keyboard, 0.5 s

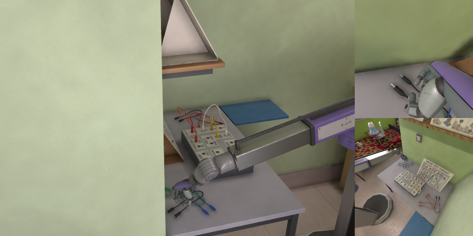R 11 1087 1288, -3 99 -11, -81 4 58, 5, tips 18 30 104, 18 65 105, 6 37 86, -9 31 78, -18 32 70. Base. Camera 1928, 0 47 88, 100 0 0

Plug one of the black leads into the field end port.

> a7 f20 s11 q1
